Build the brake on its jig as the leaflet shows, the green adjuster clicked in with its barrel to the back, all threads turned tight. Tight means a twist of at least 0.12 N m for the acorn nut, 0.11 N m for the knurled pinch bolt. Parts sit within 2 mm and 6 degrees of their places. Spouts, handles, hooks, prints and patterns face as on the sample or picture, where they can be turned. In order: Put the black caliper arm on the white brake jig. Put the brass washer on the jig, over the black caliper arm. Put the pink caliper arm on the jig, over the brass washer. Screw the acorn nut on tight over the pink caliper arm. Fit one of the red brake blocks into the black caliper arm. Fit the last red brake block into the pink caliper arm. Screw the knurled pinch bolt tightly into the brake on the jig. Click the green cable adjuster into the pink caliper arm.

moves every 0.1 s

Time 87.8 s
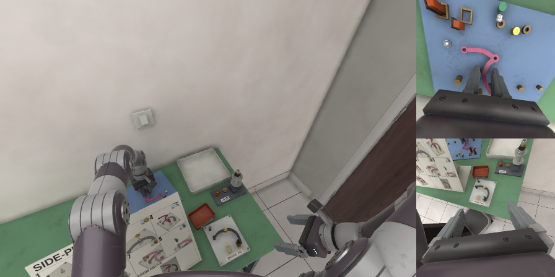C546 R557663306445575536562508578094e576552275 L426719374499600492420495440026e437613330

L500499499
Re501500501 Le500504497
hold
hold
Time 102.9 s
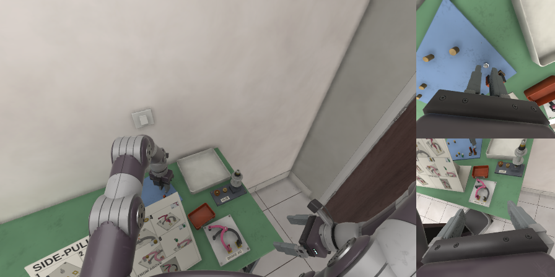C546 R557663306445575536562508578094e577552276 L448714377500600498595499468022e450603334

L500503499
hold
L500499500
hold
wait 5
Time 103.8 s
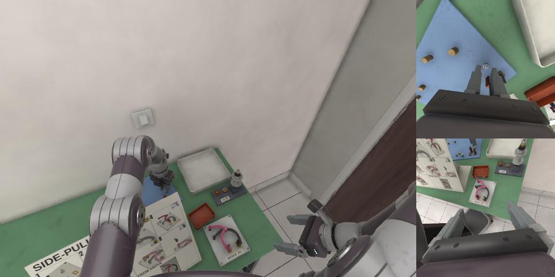C546 R557663306445575536562508578094e577552276 L449715377500600499595499468022e450603334

L500502500
L500506500501499500500
L500511501
L500514501501499500500
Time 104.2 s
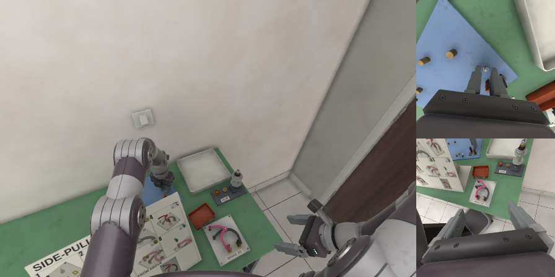C546 R557663306445575536562508578094e577552276 L449719378500600499595500469022e450606335

L500513500
L500508499
L500503499
L500500499
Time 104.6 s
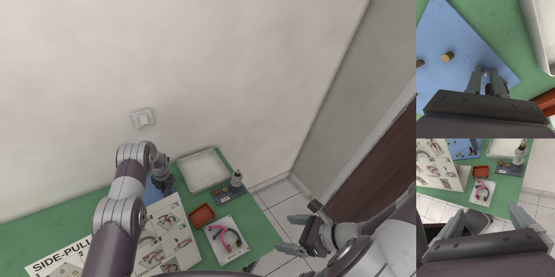C546 R557663306445575536562508578094e577552276 L449722378500600500595500469022e450610335

hold
hold
L499499499500499500478
hold
hold
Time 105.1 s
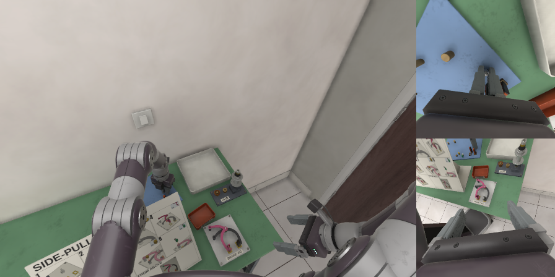C546 R557663306445575536562508578094e577552276 L449722378500600500595500470011e450610335

L500499500
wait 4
L500493499
L500486499
L501478499500501500500
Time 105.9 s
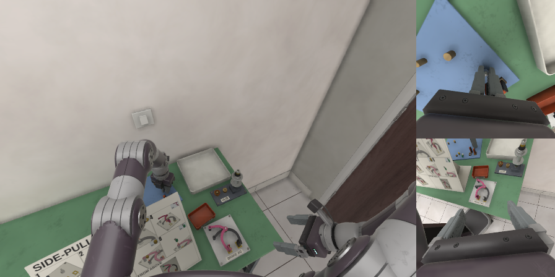C546 R557663306445575536562508578094e577552276 L449720378500600500595500470011e450607335

L503473497500502499500
L509476496500505497500
L515482494500508495500
L523485491499511493500
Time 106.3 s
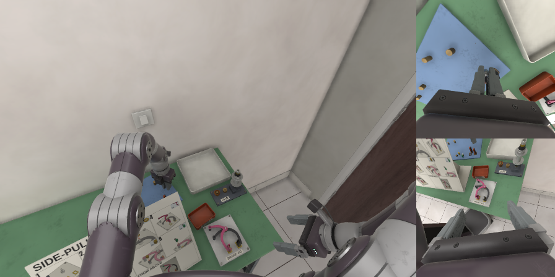C546 R557663306445575536562508578094e577552276 L453710377504600500593497463011e451598333

L530487488498513492500
L538489485497515493500
L545490482496516496500
L547492479495515500500
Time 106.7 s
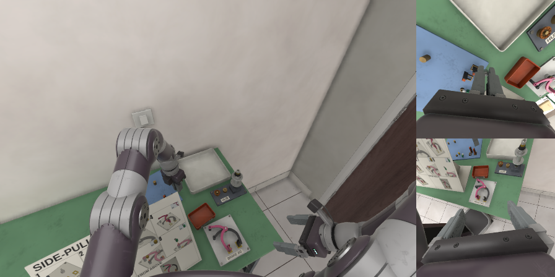C546 R557663306445575536562508578094e577552276 L469705371512599495582487444011e459593332

L547494477495514502500
L547495475495515502500
L546494474496515501500
L543495472498514500500
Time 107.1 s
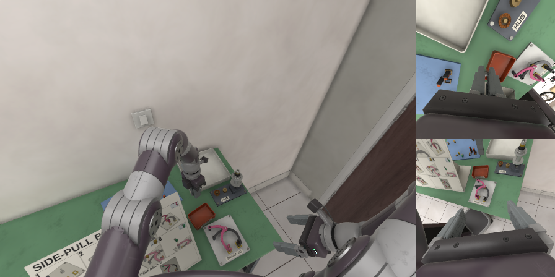C546 R557663306445575536562508578094e577552276 L489702361506599486568486428011e473591328

L541496468501513500500
L538496465504512501500
L534496462506511502500
L532497461507510501500
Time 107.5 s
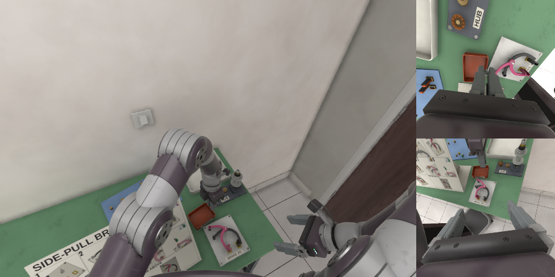C546 R557663306445575536562508578094e577552276 L506701346502600491554491416011e487585320

L529499462507509500500
L524503468506508500500
L519508476504507500500
L511514486502504499500
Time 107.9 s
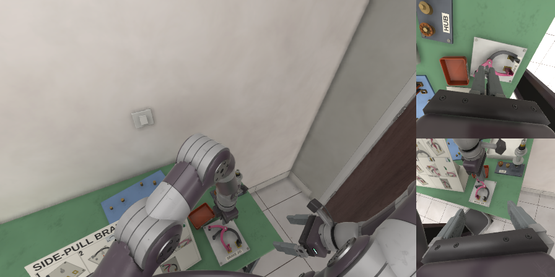C546 R556663306445575536562508578094e577552277 L517703333500600500543500410011e498582311

L504519494
L500516498
L499511499
L499507499
